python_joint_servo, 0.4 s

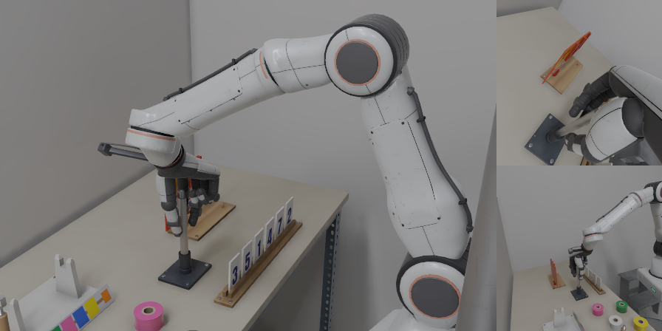R joints -18 18 103 -63 74 84, 622 45 135, -2 -1 -100, 41 -91 0, 28, tips 21 42 176, 34 91 178, 9 91 178, -14 58 93, -30 55 84. Torso joints 509. Base. Camera -256 761 771, 63 -66 -41, -72 -69 1
arm.servo_j([-0.313, 0.310, 1.801, -1.099, 1.293, 1.460])
arm.gripper.move(0.028)
arm.move_thumb(0.021, 0.042, 0.176)
arm.move_index(0.034, 0.091, 0.178)
arm.move_middle(0.009, 0.091, 0.178)
arm.move_ring(-0.014, 0.058, 0.093)
arm.move_little(-0.030, 0.055, 0.084)
torso.move(0.509)
base.move(0.000, 0.000, 0.000)

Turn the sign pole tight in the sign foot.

arm.servo_j([-0.205, 0.121, 2.048, -0.947, 0.690, 1.082])
arm.move_thumb(0.022, 0.042, 0.176)
arm.move_middle(0.009, 0.092, 0.178)
